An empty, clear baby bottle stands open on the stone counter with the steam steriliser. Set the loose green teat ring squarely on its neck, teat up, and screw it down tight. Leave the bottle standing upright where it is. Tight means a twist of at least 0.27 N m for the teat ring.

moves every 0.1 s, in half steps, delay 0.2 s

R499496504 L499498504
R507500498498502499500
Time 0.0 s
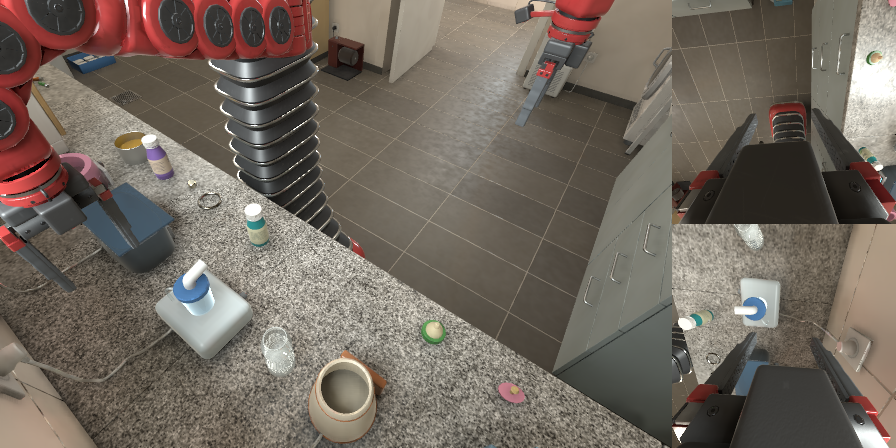C549 R421601318500600500439500421080e447536359 L598591406500600501439500420080e583529452

R517508492496506499500
R537518479492514498500
R558530464488522497497
R583536451484530498500
R600538441480534496500
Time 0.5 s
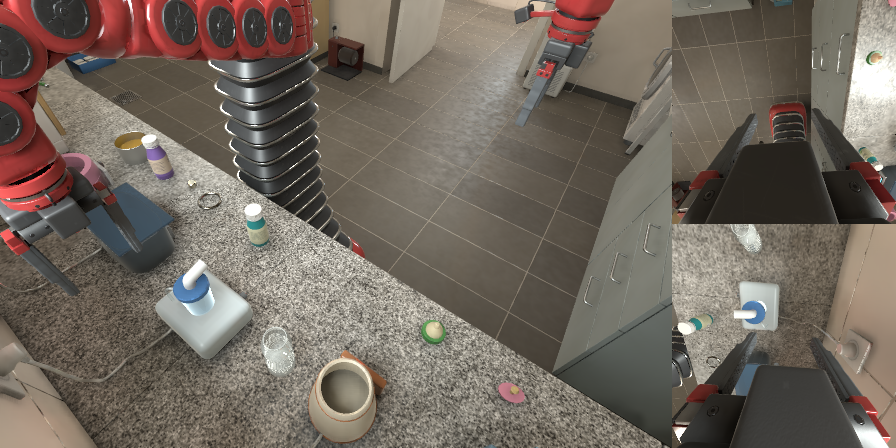C549 R423602317500600499437499422080e449536359 L598591406500600501439500420080e583529452

R612534436476538497500e586548506 Le500498494
R619526438472536496497e594554514 Le500498494
R625514442468532495500e601552524 Le499496496
R630500445466528497500e603544531
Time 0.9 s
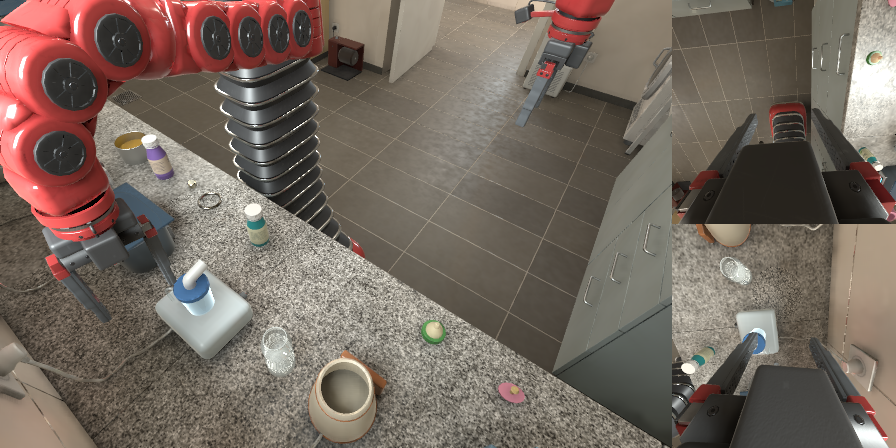C549 R436608308501599489425494434077e458541359 L598591406500600501439500420080e583529452

R620492459470522496500e592536534 Le501496498
R599490474476516497500e574530531 Le501498498
R575488484480510496500e548536528
R562488488485508496500e521552521
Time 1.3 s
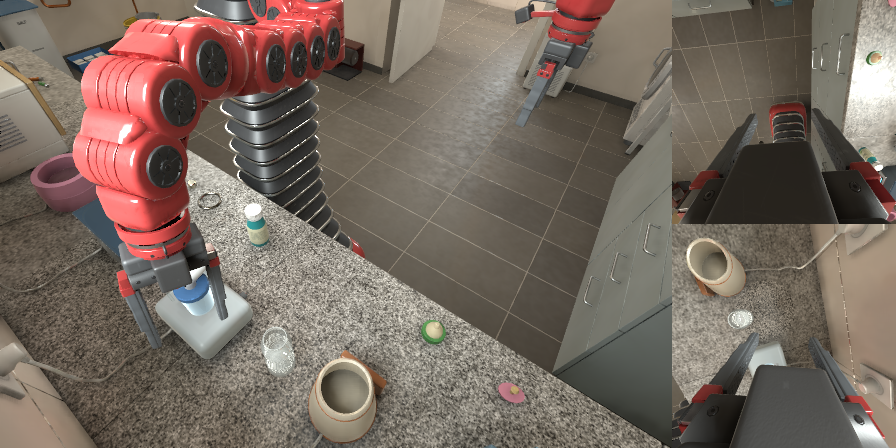C549 R456610299500596473415486449074e473548363 L598591406500600501439500420080e583528452

R558490492487506496497e503566518
R576488495485504496497e489578518
R598488499481502493500e484576520
R620488509480500490500e481572522
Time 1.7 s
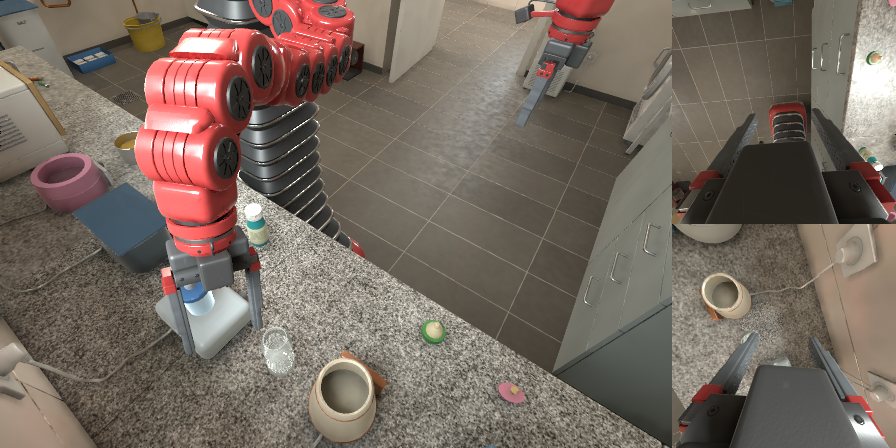C549 R467608296500593464412483456074e479555367 L598591406500600501439500420080e583529452

R632490517480498488496e481566517
R639492529483496487500e485562508
R639496537483494485500e496554507
R639496546484492483500e508548508
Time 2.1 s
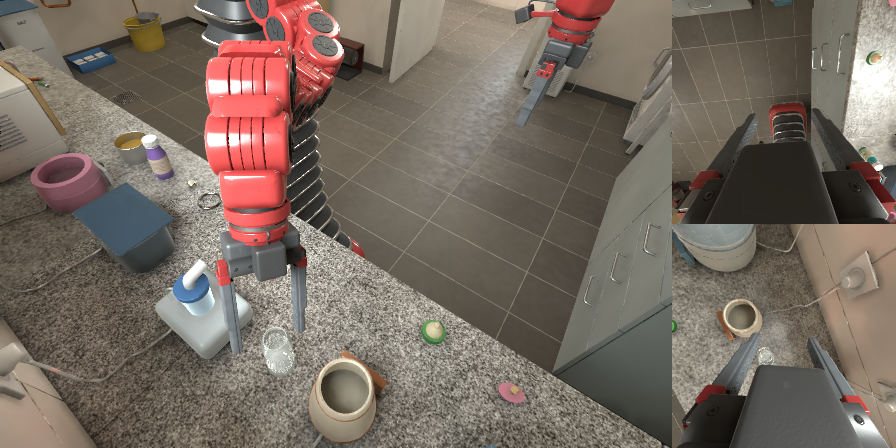C549 R484605295503589454411481459070e476566371 L598591406500600501439500420080e583529452

R637494553486490482500
R632498562488490482500
R627498567490490483497
R624502575492488483500
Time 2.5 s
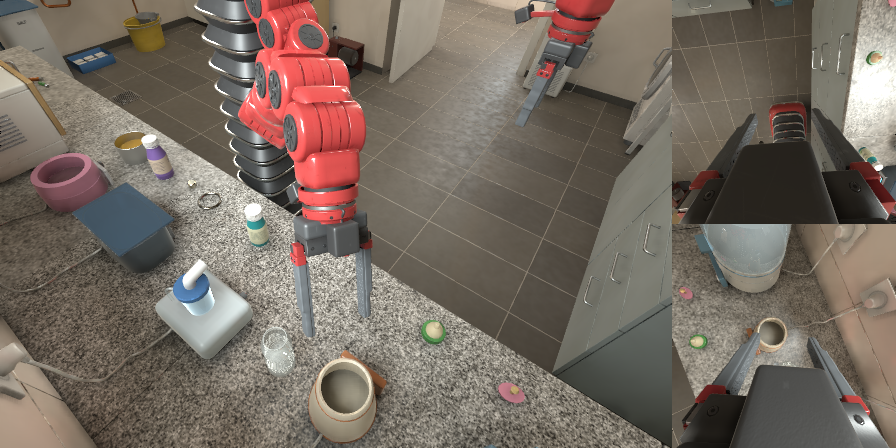C549 R505605301510584446411484458070e476573373 L598591406500600501439500420080e583529452

R618506581495488482500e527524522
R614508588497486482500e523520527 Le500498500
R609510593499486483500e521518527 Le501496498
R603514598501484484500e522520525 Le501496498
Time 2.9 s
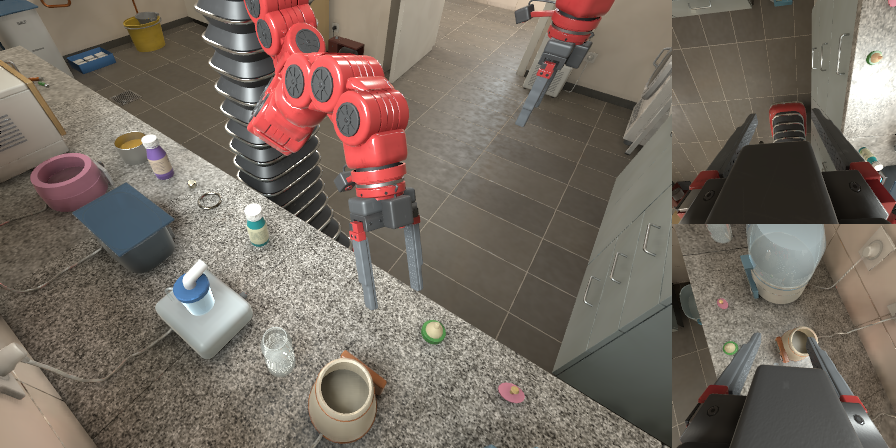C549 R525605311520579443412489454067e480578377 L598591406500600501439500420080e583529452

R591516596502486486500e523520523
R576514586503488488500e517516521
R557510570503490490500e512508516 Le501504496
R536508548504492493500e506502510
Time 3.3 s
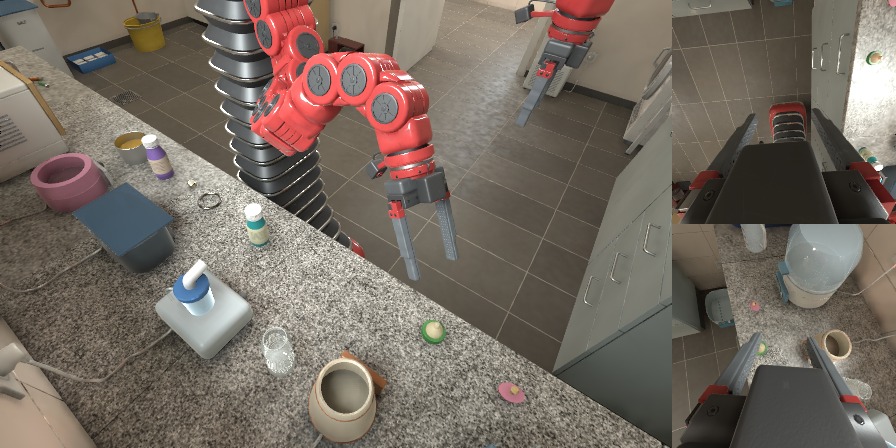C549 R542608325530577444415495447067e483581381 L598591406500600501439500420080e583528452

hold
R506500514
hold
hold
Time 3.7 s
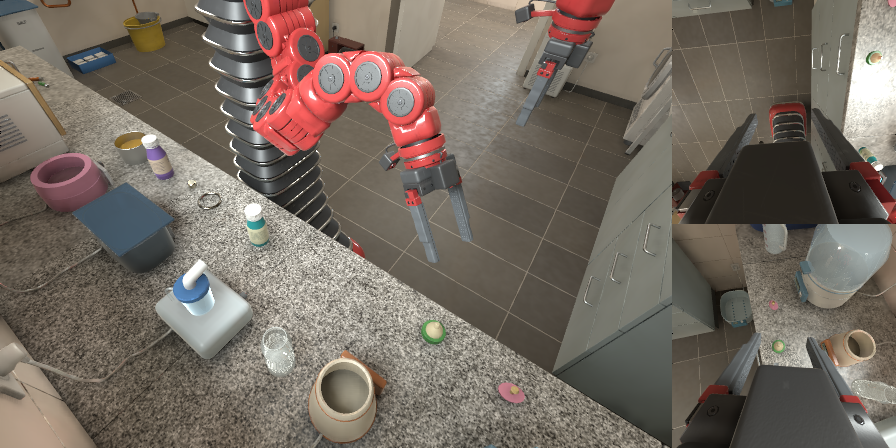C549 R549609334536576446417499444067e484582383 L598591406500600500439500420080e583529452

hold
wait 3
R496496505
hold
hold
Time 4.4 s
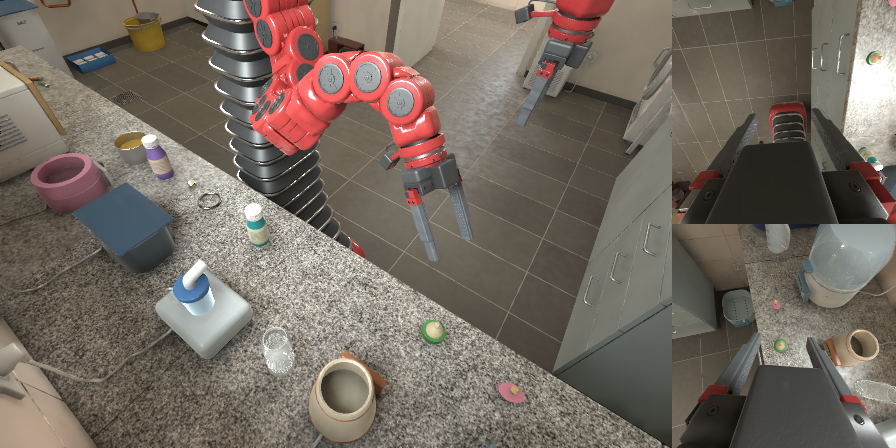C549 R550610335537577447418500443067e484582384 L598591406500600500439500420080e583529452

R499496504
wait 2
R499498504 L499500504
R499506504e504508501 L499506504e501508498
R499518504e504520499 L499518504e501518498
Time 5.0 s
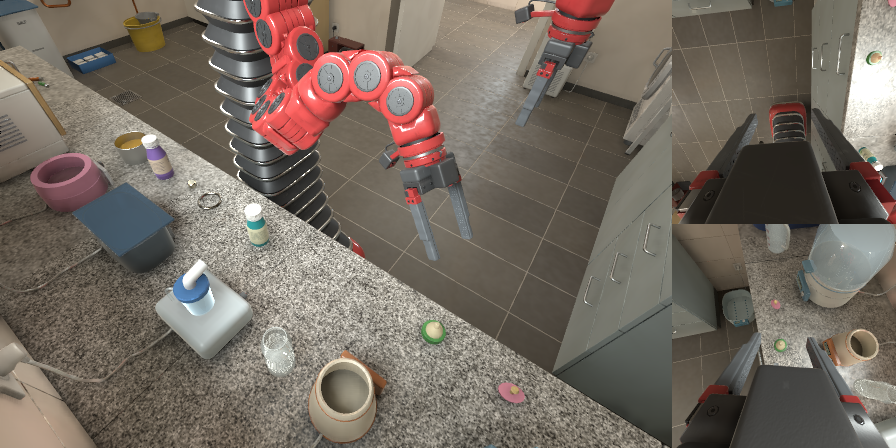C549 R550609335537577447418500443067e483582384 L598591406500600500439500420080e583529452

R499532502e504536499 L499532504e501534498
R499544502e504550499 L499546502e501546498
R499558502e504560501 L499560502e501558498
R499568502e503568503 L499568502e501564498
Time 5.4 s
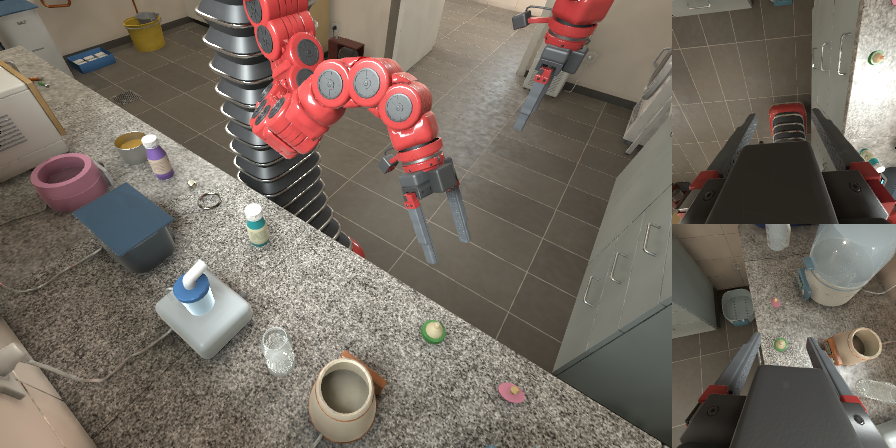C549 R550613335537577447418500443067e483584384 L598594406500600500439500420080e583531452

R499568504e501568502 L499568504e501566498
R499566504e503568503 L499566504e501566498
R499560504e504566501 L499562504e501564498
R499562502e504566501 L499564504e501564498
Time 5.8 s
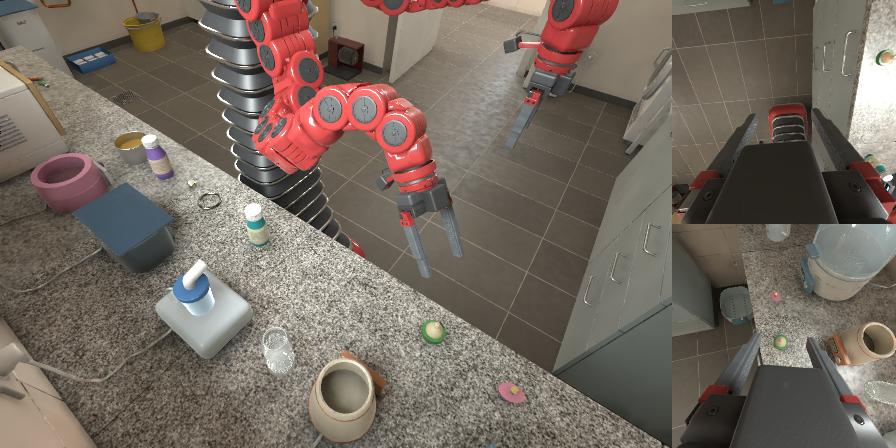C549 R550624335537577447418500443067e483594384 L598605406500600500439500420080e583541452

R499560502e504566501 L499562504e501564498
R499560502e504564501 L499562504e501562498
R499558504e504564501 L499558504e501562498
R499560504e504564501 L499560504e501562498
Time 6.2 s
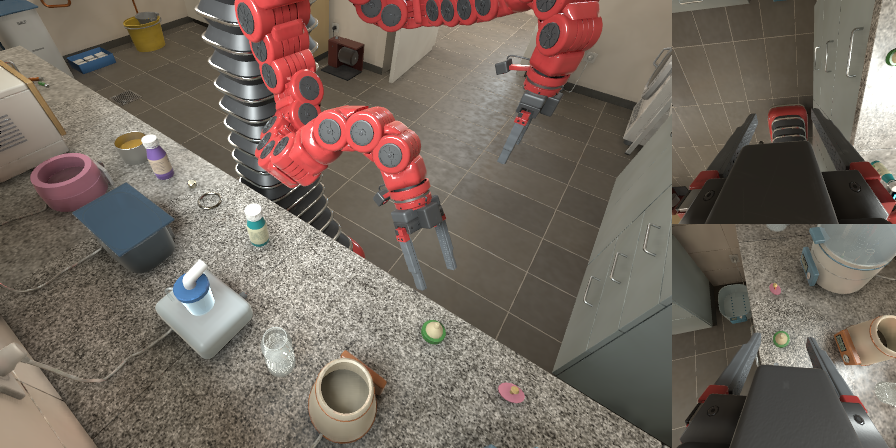C549 R550634335537577447418500443067e483604384 L598615406500600500439500420080e583551452

R499562504e504566501 L499562504e501564498
R499562502e504566501 L499562502e501564496
R499556502e504562501 L499558502e501558496
R499550502e504556501 L498552501e499552498
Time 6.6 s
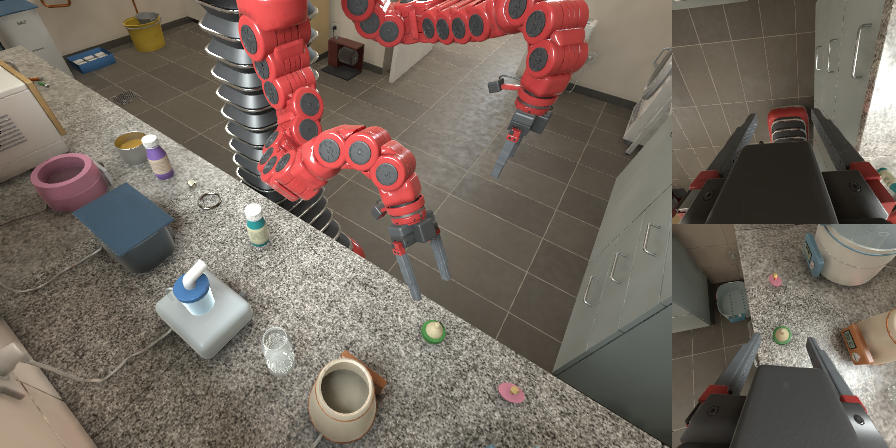C549 R549644335537577447418500443067e483614384 L598625406500600500439500420080e583561452

R498552501e504556501 L497552503e499552498
R498552501e504558499 L497554503e499554498
R499550504e505556497 L499550504e501556496
R499540504e507548498 L499540502e501548498
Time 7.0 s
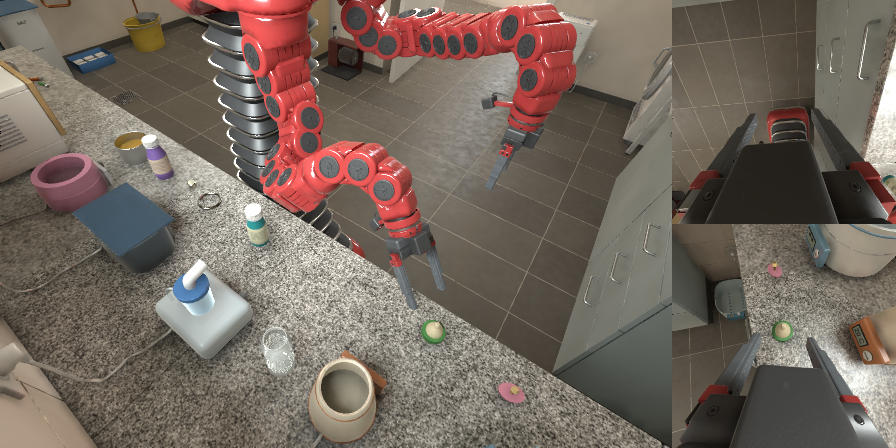C549 R549652335537576447418500443067e483623384 L598634406500600500439500420080e583570452

R499528502e505532497 L499528502
Re505520497
hold
L499500504
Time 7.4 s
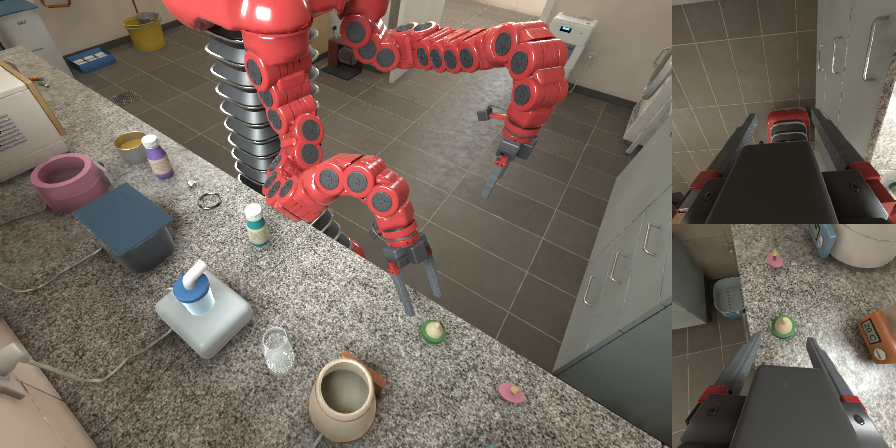C549 R550659335537576447418500443067e483631384 L598640406500600500439500420080e583578452

hold
hold
R505506497
R510514488
R520530474e532530505 Le501496498
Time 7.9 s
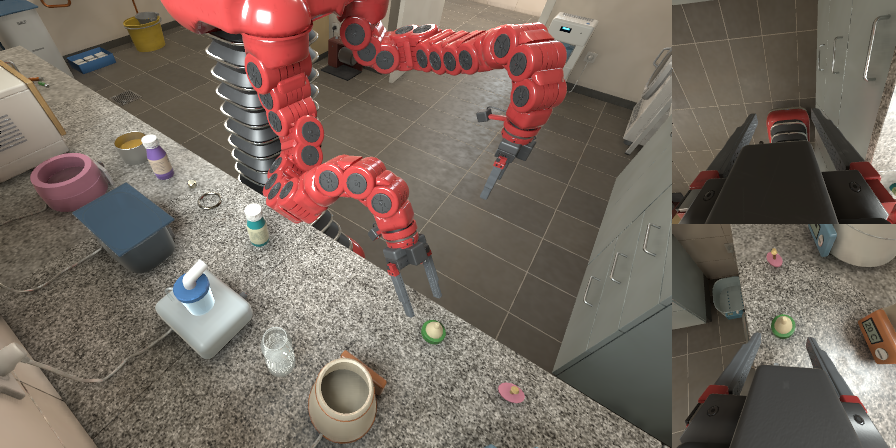C549 R550659335537576447418500443067e484632383 L598641406500600500439500420080e583579452

R526544466e542540506 Le501498498
R529552463
R526550466
R520542472498502501500
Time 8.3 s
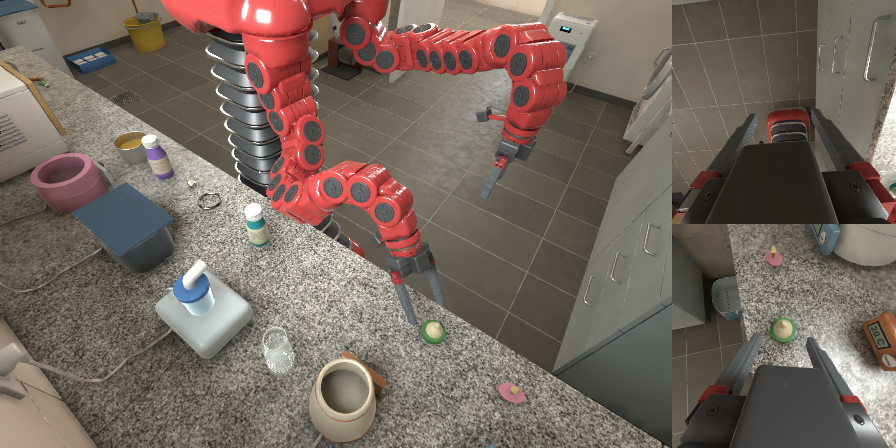C549 R552663331537577448418501443067e487635384 L598641406500600500439500420080e583579452

R517530478
hold
hold
hold
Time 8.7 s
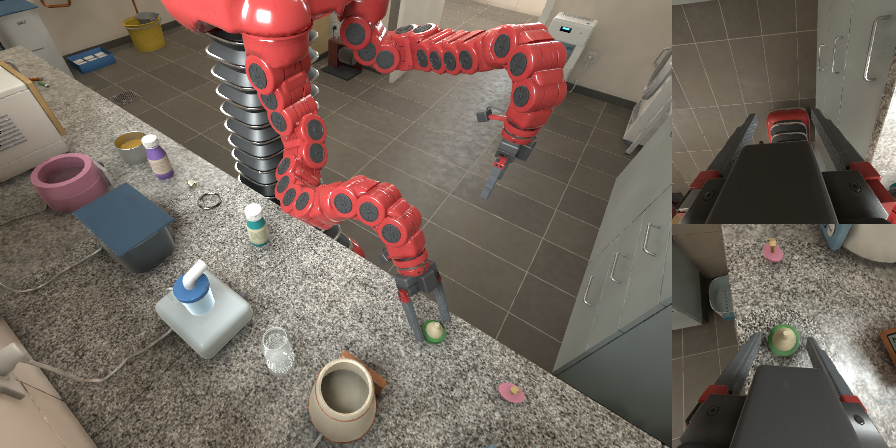C549 R556671326536577448418500443067e492639384 L598641406500600500439500420080e583579452

R500498500498500499460
R500498500498500499460
R500498500498500499460
R500496500500500500460
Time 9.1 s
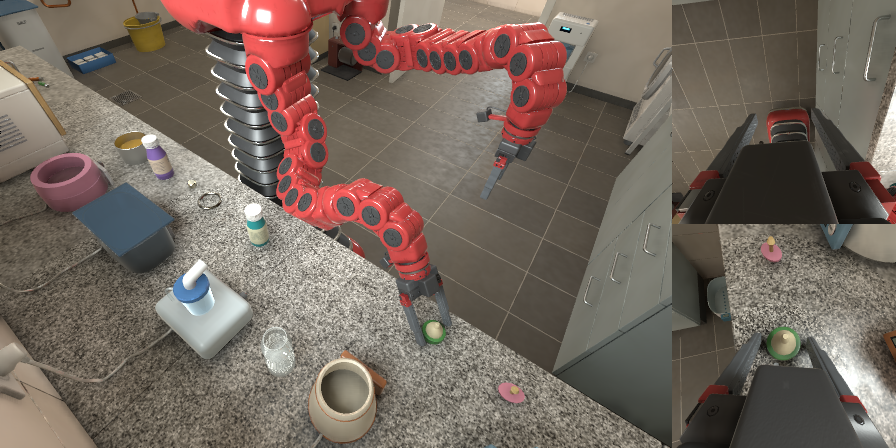C549 R556672325536577447417500444067e493640385 L598641406500600500439500420080e583579452

R499496502500500500490
R499496502500500500490
R499498502501500498490
R499498502
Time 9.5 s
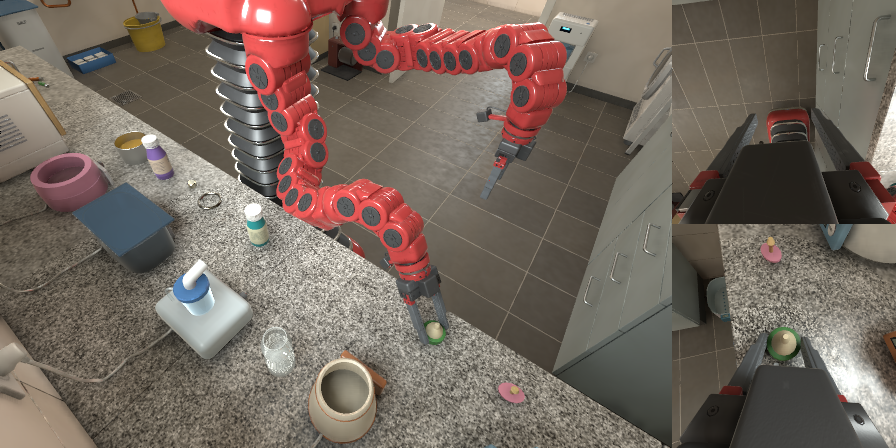C549 R557672325536577447417499444049e493640385 L598641406500600500439500420080e583579452

hold
hold
hold
hold
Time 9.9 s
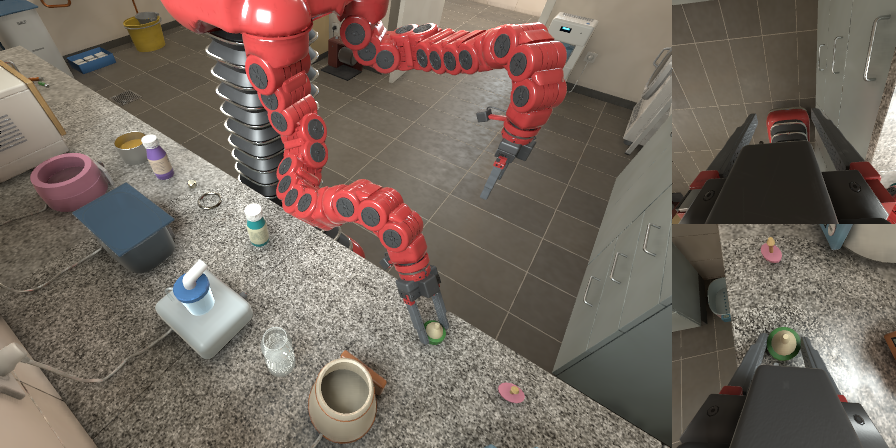C549 R557672325536577447417500444049e493640385 L598641406500600500439500420080e583579452

R499484504
R496470507
R489442509
R481420509
R462402502499504502500
R441394489499508502500
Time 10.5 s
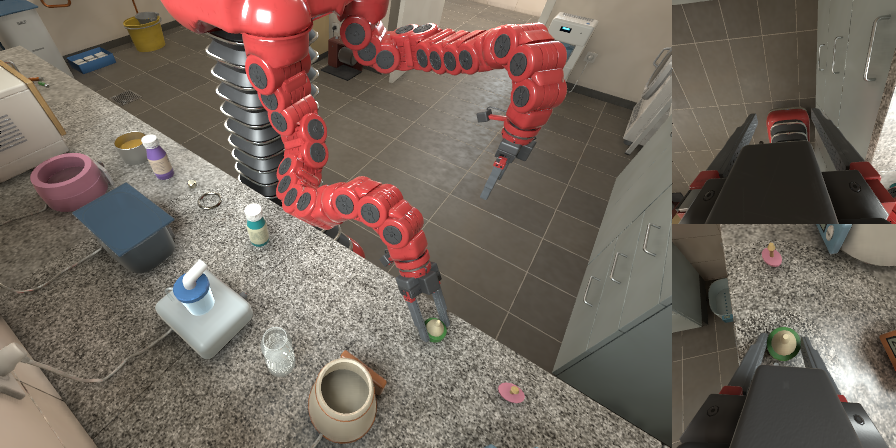C549 R556669326537576447417500444049e492639384 L598641406500600501439500420080e583579452

R420394482502510501500
R408396474500512500500
R392410471502514501500
R382422471500514500500e425438477
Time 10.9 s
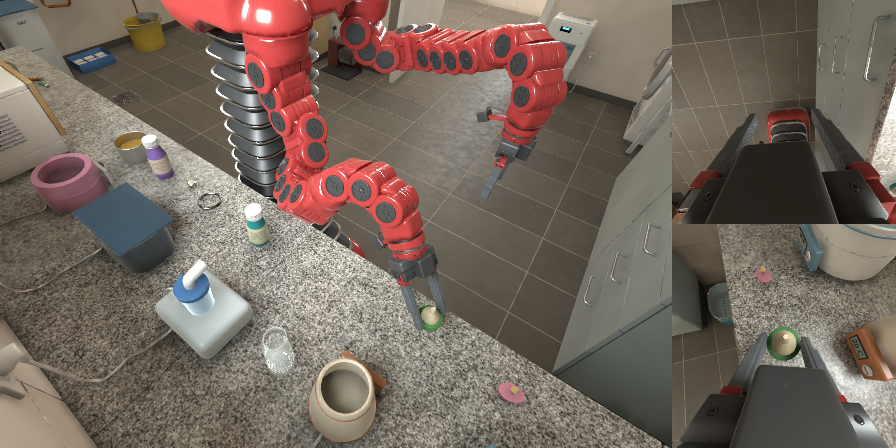C549 R549653325535576445416500446049e488629380 L598641406500600501439500420080e583579452

R373434472502516501500e416446482
R368442475500516500500
R367448477500516500500
R363456476500516500500
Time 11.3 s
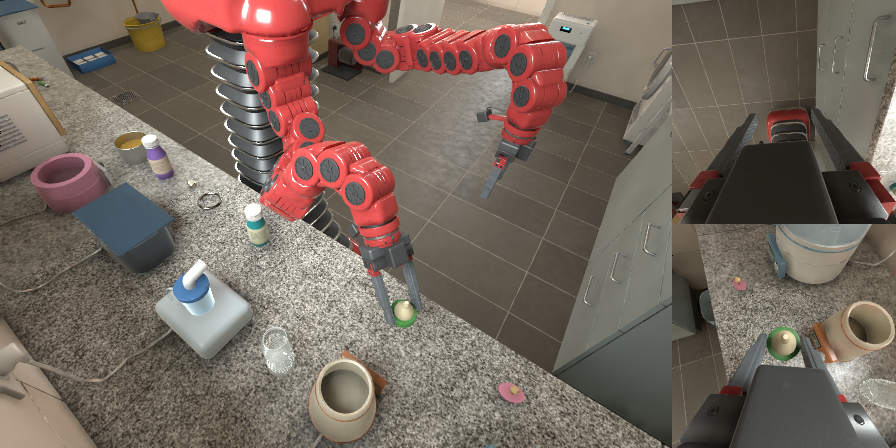C549 R532641320531576443412500452049e477620376 L598641406500600501439500420080e583579452

R360470475502516501500
R358480474502518501500
R358488474500518500500
R360492475499518502500
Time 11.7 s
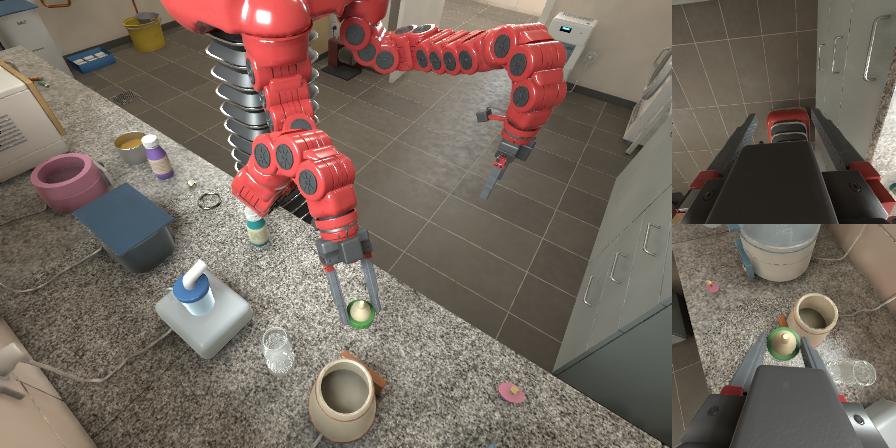C549 R511634316526576441408500460048e462614376 L598641406500600501439500420080e583579452

R367496477499516502500
R379498478500514500500
R405498483500512500500
R432496489
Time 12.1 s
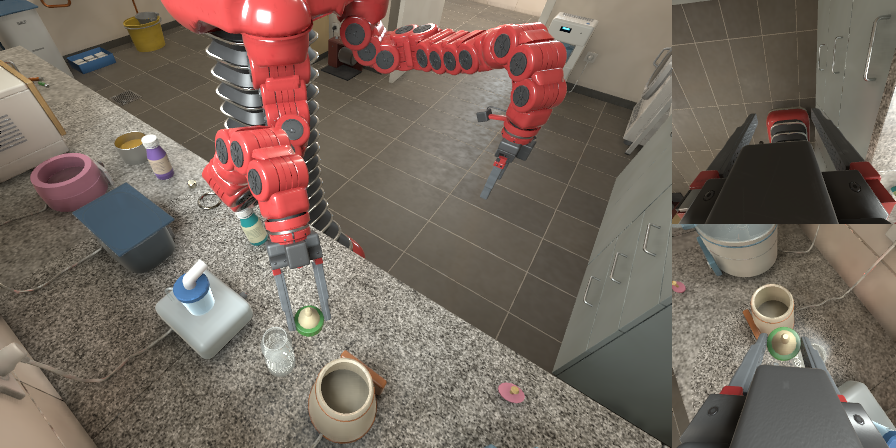C549 R490633312520576439405500469048e448613378 L598641406500600500439500420080e583579452

R460496495
hold
hold
hold
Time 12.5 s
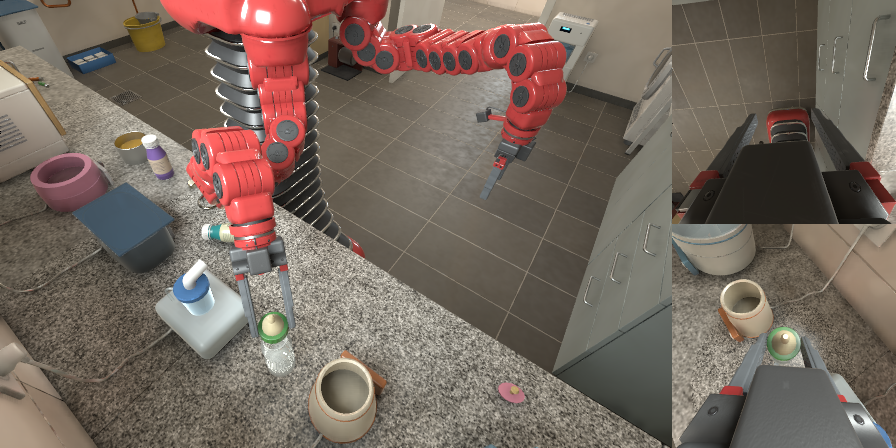C549 R477633309517577438404500473048e441613380 L598641406500600501439500420080e583579452

R499496504
hold
hold
hold
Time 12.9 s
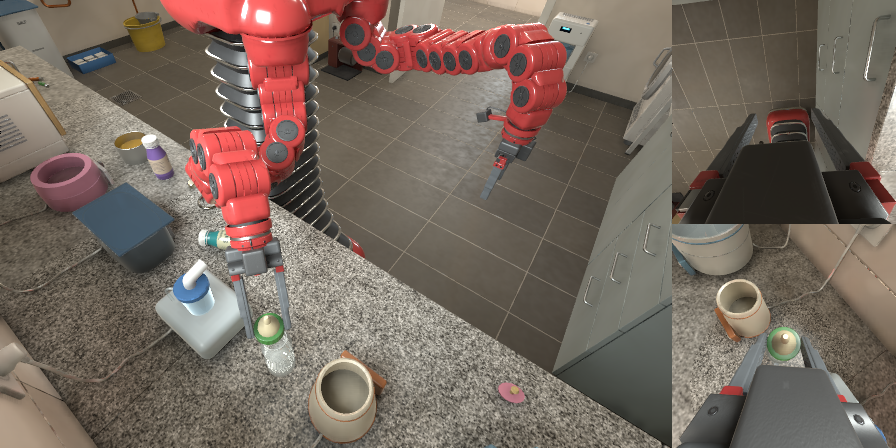C549 R476633309517577438404500474048e441613380 L598641406500600501439500420080e583579452

hold
hold
R501506502
R503516503
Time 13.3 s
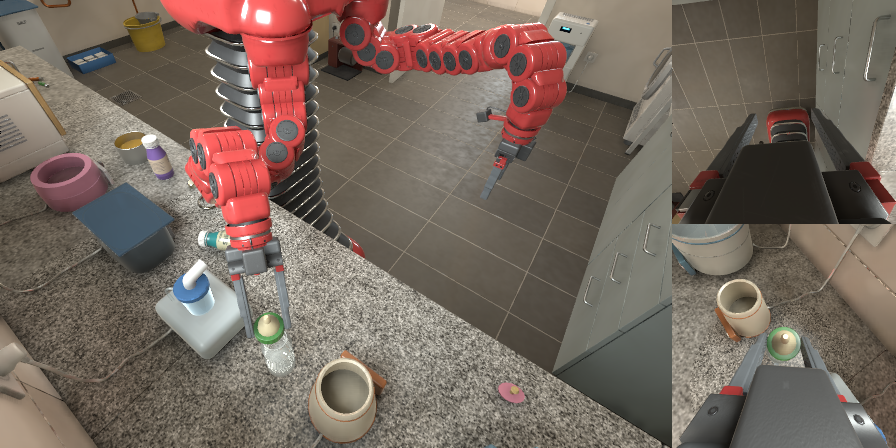C549 R476633309517577438404500474048e441613380 L598641406500600501439500420080e583579452

R505528504
R505536504
R505538505
R503536505
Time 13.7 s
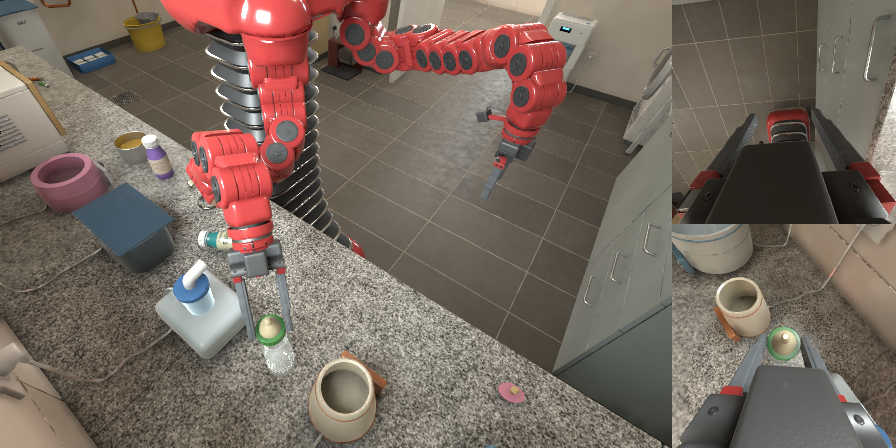C549 R476635309517576438404500474048e441614380 L598641406500600501439500420080e583579452

R501530504
R499522502
R499512502
R499506504
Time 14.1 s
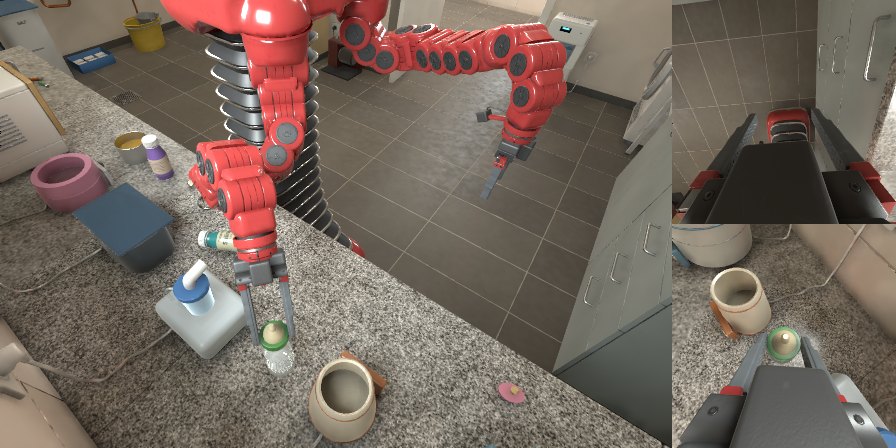C549 R477641309516577438404500474048e440618382 L598641406500600501439500420080e583579452

hold
hold
hold
hold
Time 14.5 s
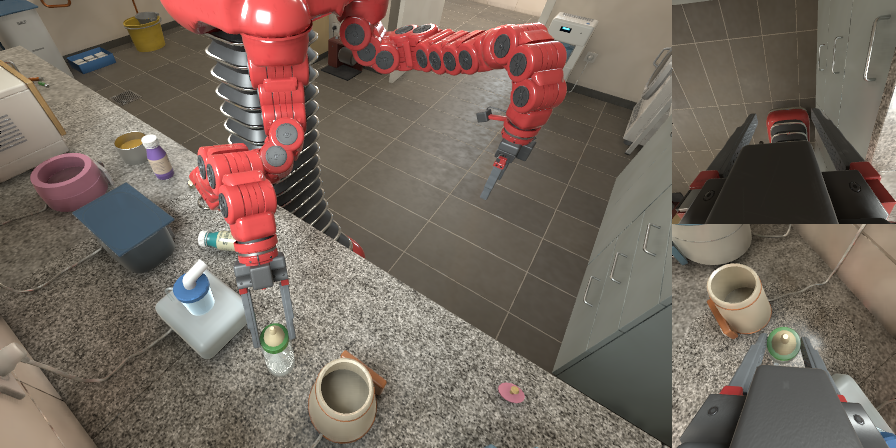C549 R477643309517576438404500474048e440620382 L598641406500600501439500420080e583579452

hold
E493509
E473532
E448562
E429584
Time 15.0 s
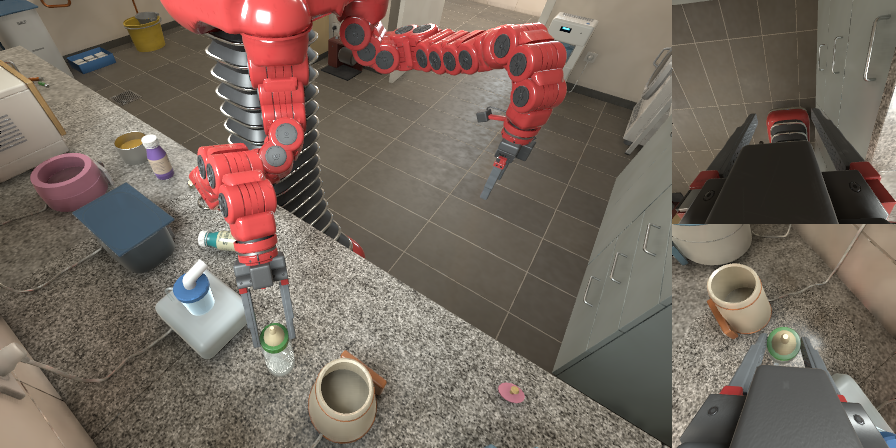C549 R477643309517576438404500474048e440620382 L598641406500600501439500420080e583579452

E428585
E446564
hold
R500498502
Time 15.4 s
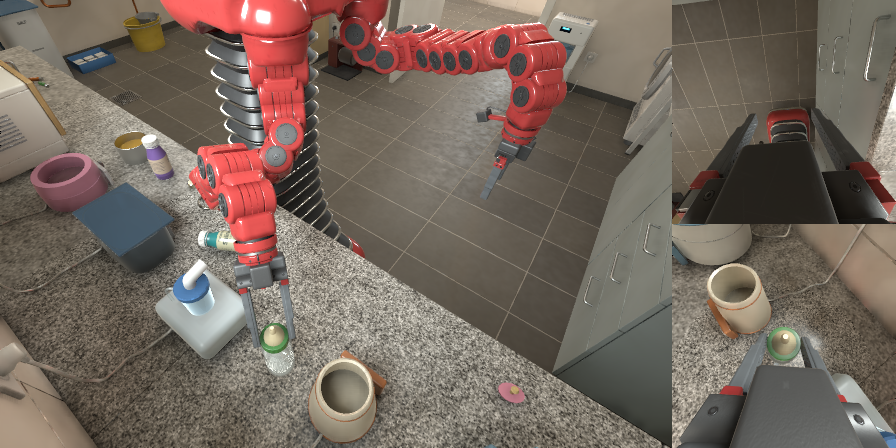C549 R477643309517576438404500474048e440620382 L598641406500600501439500420080e583579452

hold
hold
hold
hold
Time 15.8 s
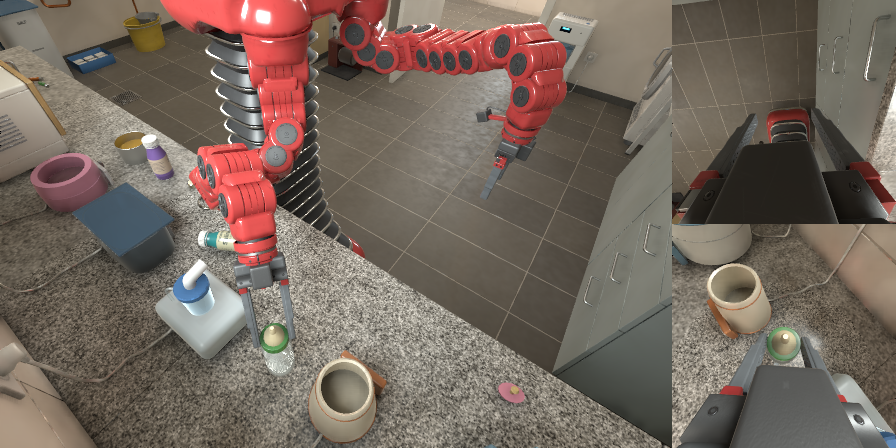C549 R477643309517576438404500474048e440620382 L598641406500600501439500420080e583579452

hold
E512497
E539491
E573483
E602476
E615473
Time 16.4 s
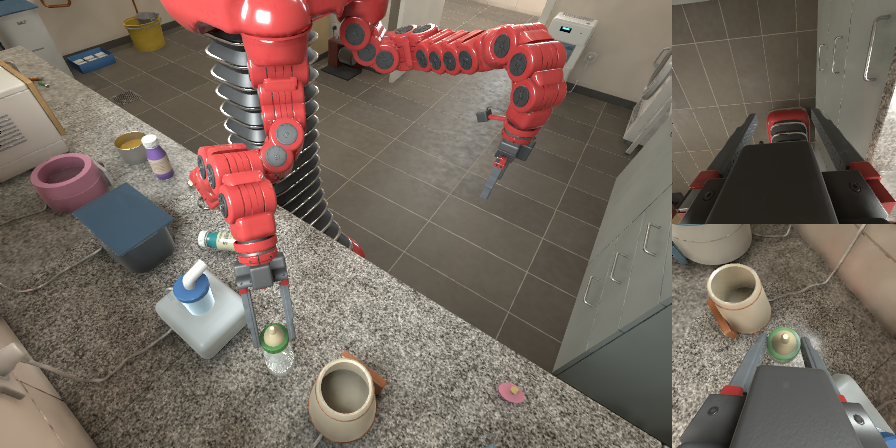C549 R477643309517576438404500474048e440620382 L598641406500600501439500420080e583579452

E608475
E581481
hold
hold
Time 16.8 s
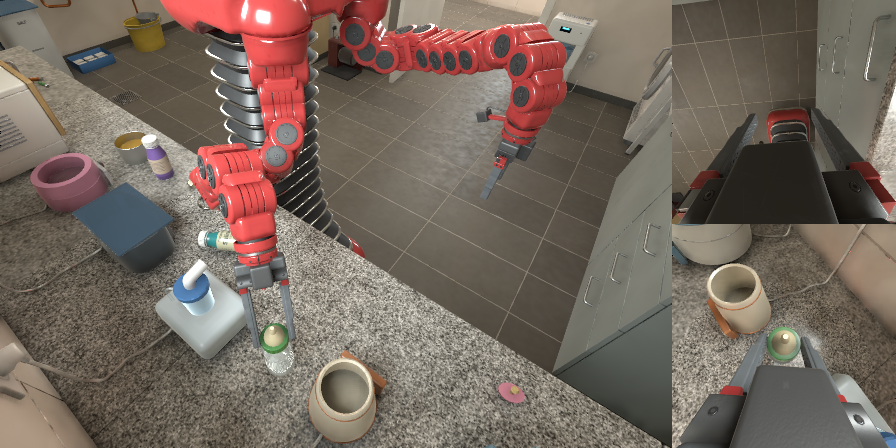C549 R477643309517577438404500474048e440620382 L598641406500600501439500420080e583579452

hold
hold
hold
hold
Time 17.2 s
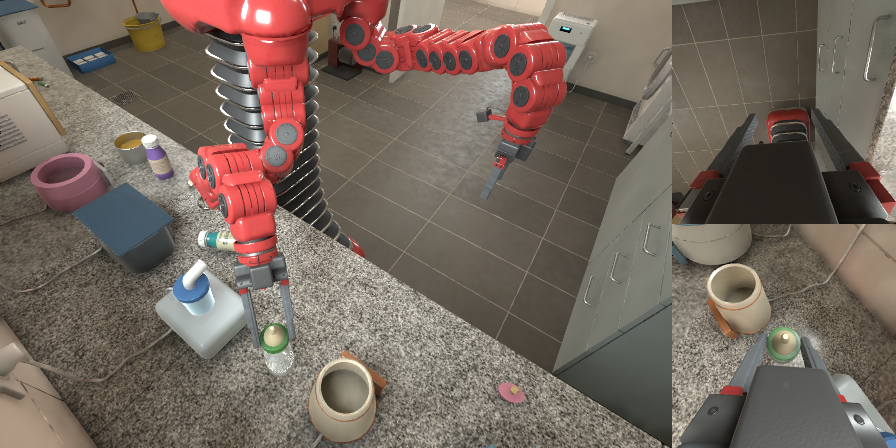C549 R477643309517577438404500474048e440620382 L598641406500600501439500420080e583579452

hold
R498498503500500500520
R497496501 L499498502
R500496488504500500500 L499496497497502501500
R507496471511502502500 L499494490494502498500
R512496451520502506500 L500492478488506500500
R517496440528502508500 L500490467487506499500
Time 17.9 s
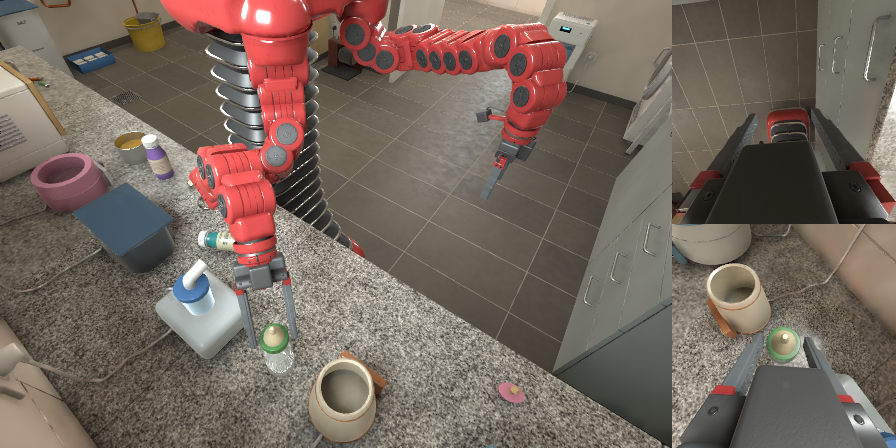C549 R477643308517577438404500474065e440620382 L598641406500600500439500421080e583579452

R516498446534502510500e654440423 L498488458484508499500
R514504459537500512500e666424433 L497488453481510500500
R514510478539500513500e664410441 L493486448479510499500
R512514500544500514500e642400441 L491486440475512498500
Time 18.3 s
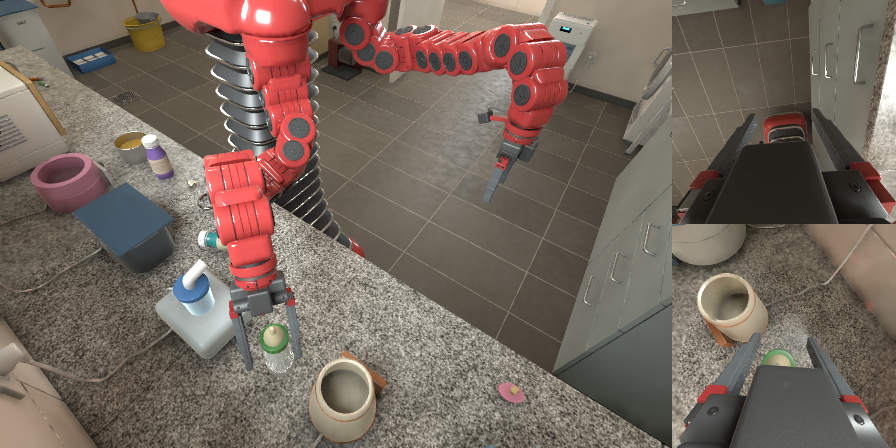C549 R478643299515584448403501474068e456615371 L598640401500600494437495423080e583579451

R508510521549498517500e610390442 L489486429473514497500
R498504544550498518500e581386455 L485486419471514498500e494526480
R489496562549498520500 L480486416469516497500
R482492581545498519500e539398487 L478488412467514496500e487540475
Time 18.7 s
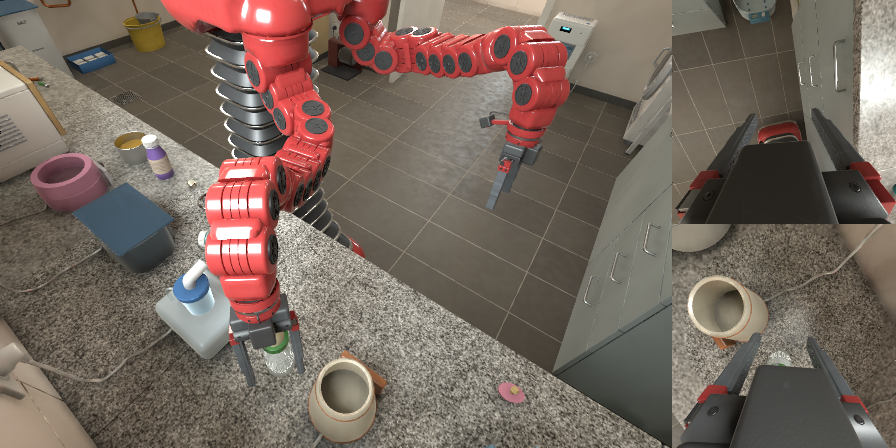C549 R479645296511594469403503475068e477600362 L597638391500598482432487428080e582580450

R480492582537488516500e527426496 L476488411468514494500e483536475
R485492564526458512500 L469490411468514494500e480536475
R491494540513422509500 L464494411468514494500e480532480
R494496517507388504500 L461494409467514493500e476538475
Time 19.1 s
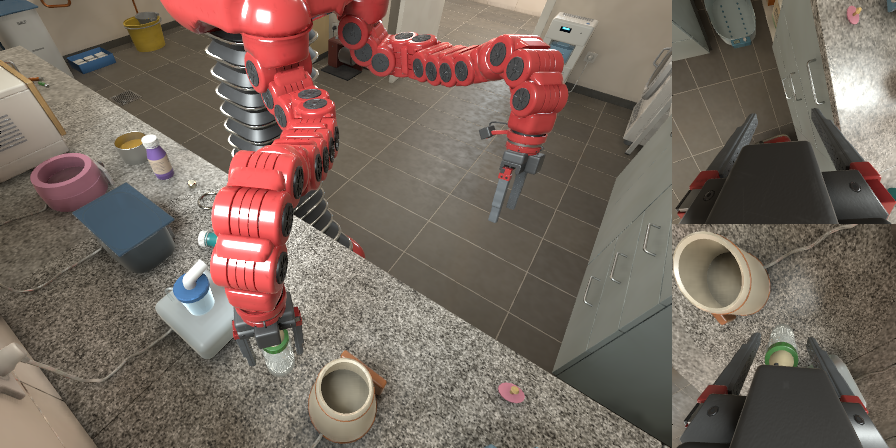C549 R478646305502600493403500474068e484585358 L594636378500594467426477436080e580584446

R497496508502368501500e497498493 L457496408468514491500e469550471
R500496504500356500500e498500496 L453496410468512491500e467552470
R501498503500350500500 L448502414469512492500
R501496503500348500500 L446504418470512491500
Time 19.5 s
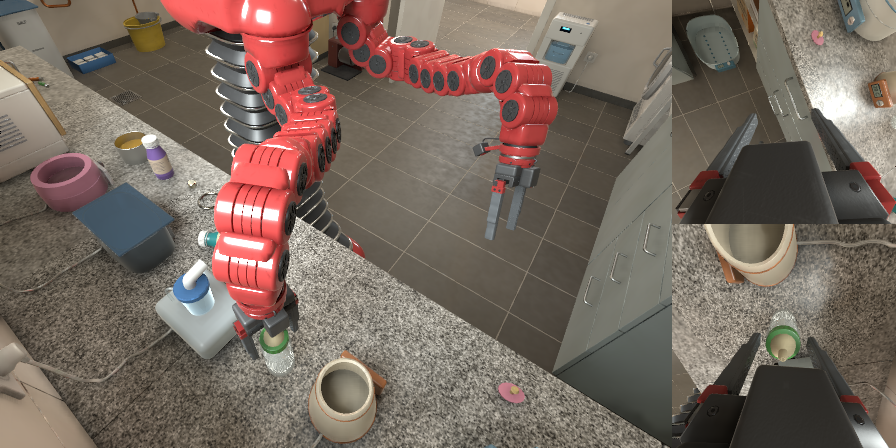C549 R476645310500600500428500431068e485583358 L588636363500588452421470446080e576589442

R501498503500348500500 L441504422470512491500
R501498503500348500500 L439506428473512490500
R501498503498358499500 L438508434475510491500
R500496504498384499500 L443508444479510492500
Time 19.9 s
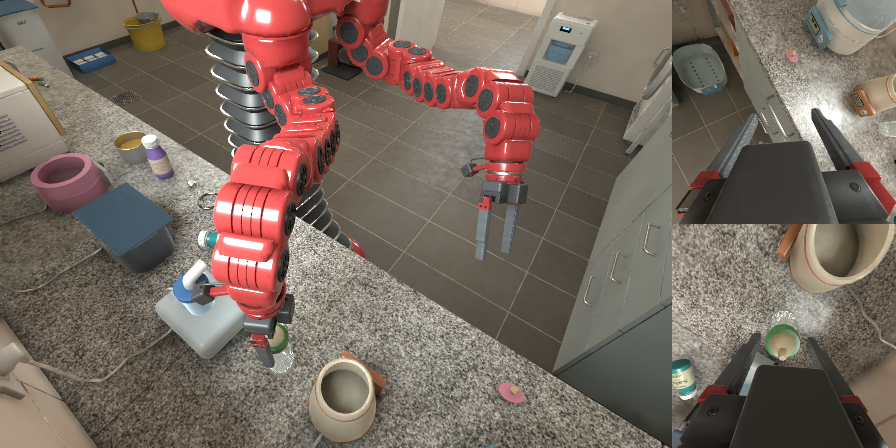C549 R476645310500600500500500400068e484584358 L581637349500580440416467457080e571596438

R500496504500416500500 L450508456483508494500
R500496504500450500500 L459504467485506493500
L469502478489504495500
L481498488
